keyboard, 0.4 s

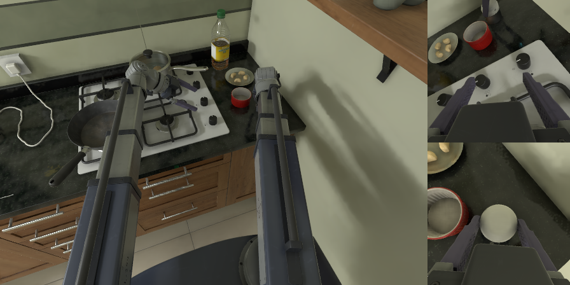R 216 658 710, 20 86 47, 92 0 -39, 61. L -80 611 669, 72 66 20, 4 25 -97, 80. Camera 707, 0 80 59, 100 0 0

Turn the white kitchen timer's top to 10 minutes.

R> d1 f1 z15
